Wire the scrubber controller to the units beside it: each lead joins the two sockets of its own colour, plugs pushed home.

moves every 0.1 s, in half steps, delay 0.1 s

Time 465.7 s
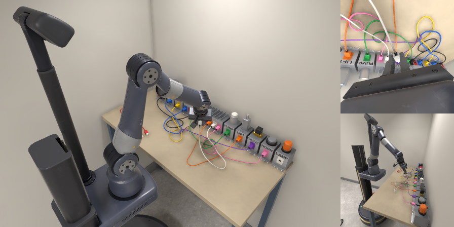C536 R538697491509591541403499523017e475591436

R599502416499528498500
R599504416500528500500
R602508416500528500500
R600512417499528498500
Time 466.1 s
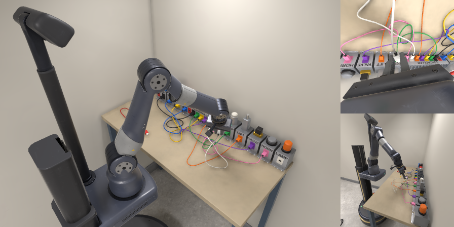C536 R560698472517591539410499543017e485594432

R602514419499528498500
R602516422500528497500
R606522423500528497500
R604524428499528498500
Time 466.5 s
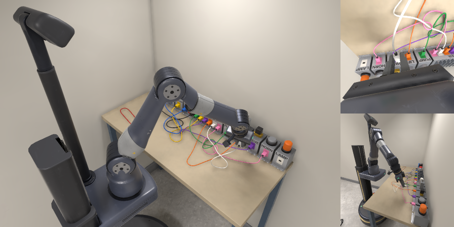C536 R582701455525591534420499560017e498601427

R606528433499528498500
R607534441499526498500
R604540454500516500500
R596542470
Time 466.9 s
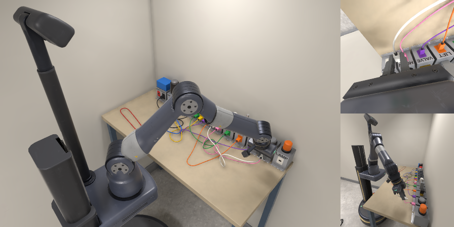C536 R605709442530591529432499573017e514615423

R569540485
R544538499
R524532506
R512524508
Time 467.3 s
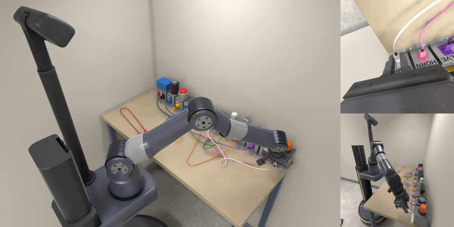C536 R617717440530591529432499573017e523628422

R505512506
hold
hold
hold
hold
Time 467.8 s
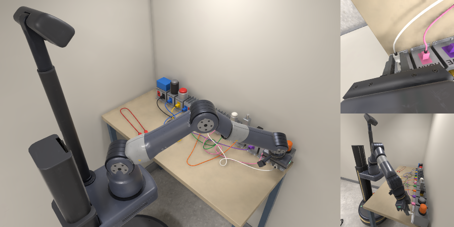C536 R617719441530591529432499573017e524629422

R497498500
hold
R493498501
hold
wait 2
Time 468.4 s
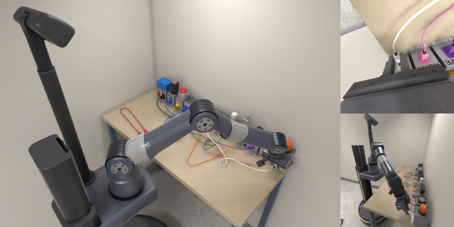C536 R617719441530591529432499573017e523628423

R501496504500500497500
R504496510499500496500
R506496510
R507498508
R505498506
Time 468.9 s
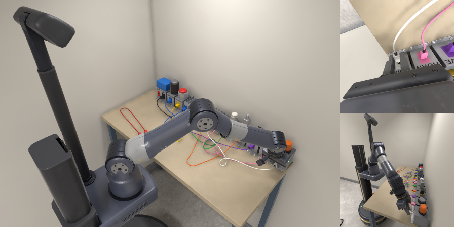C536 R618718443532590528432501573017e524629424

R505498506
R505498506
R507498508
R506498510
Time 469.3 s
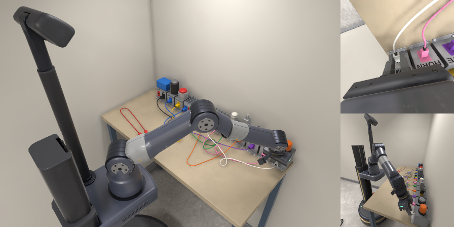C536 R620718444532590528432501573017e524631424

R509498513
R512498516
R514498519
hold
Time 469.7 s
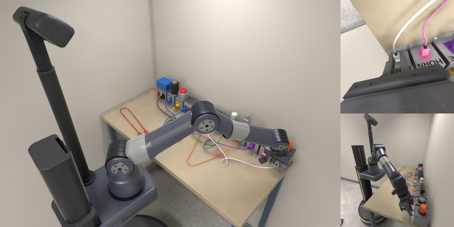C536 R621718445531591528432501574017e525633425

hold
R501498507
R497498503
R494498500
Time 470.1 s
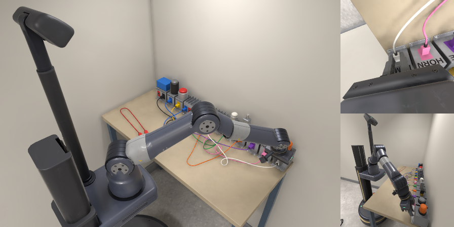C536 R621718445532591528432501573017e525632425

R493498501
R493498501
hold
hold
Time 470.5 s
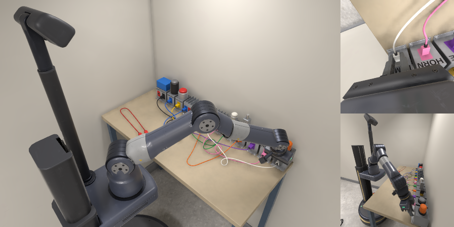C536 R621719445533590528432501574017e525632425

R497498500500500500500
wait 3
R497498500500500500510
R496498498500500500506
hold
R499496498
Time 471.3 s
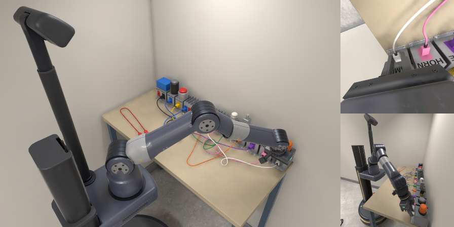C536 R621719445532590528432501574023e525632425

R496492498
R490484495
R479472494500502500500
R457462500500508500500
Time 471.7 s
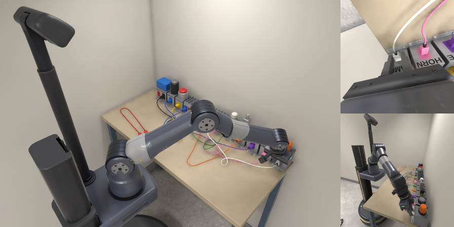C536 R620716445532590528432501574023e523628425

R434460515500518500509
R410470534500528500500
R396484548500534500500
R392490552500536500500
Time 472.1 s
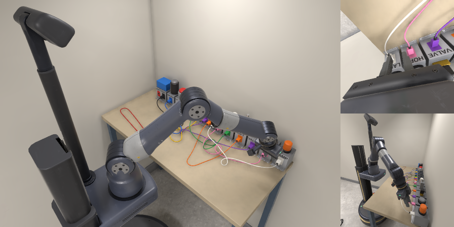C536 R605710450537590523445501583032e510612429

R389492552500536500500
R387492551501536502500
R390492551501536502500
R392492552501538502500
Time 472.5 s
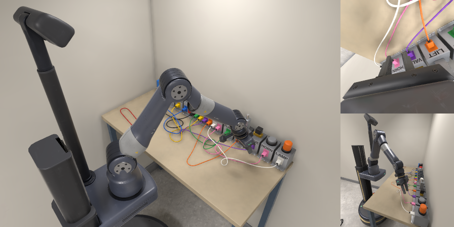C536 R581709461541590513469501595032e494600436

R389494552501540502500
R390496551498540501500
R390498551498540501500
R392498550501538502500
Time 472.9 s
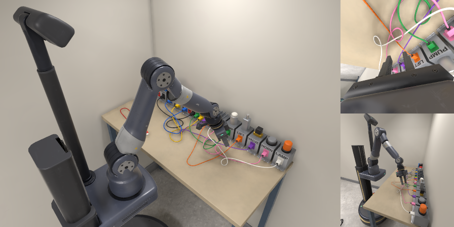C536 R557708473543590500497501600032e480594443

R392500550503538500500
R392500550500538500500
R390504551500538500500
R389504552501540502500
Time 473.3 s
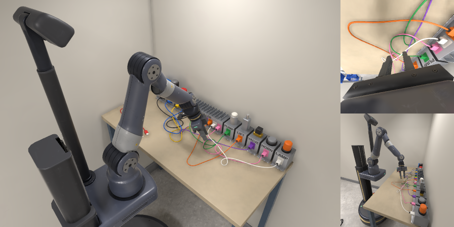C536 R534708484542590488525501597032e470593450

R390506551501538502500
R390506551501538502500
R390508551501536502500
R389510552501536502500
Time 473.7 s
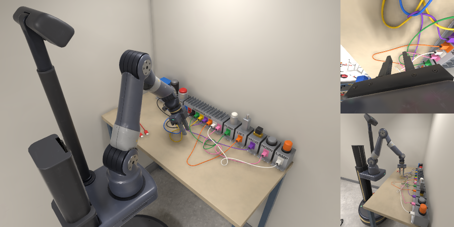C536 R510709496537590478550500586032e462594459

R389512552501538502500
R389512552501538502500
R389512552501538502500
R387512553501538502500
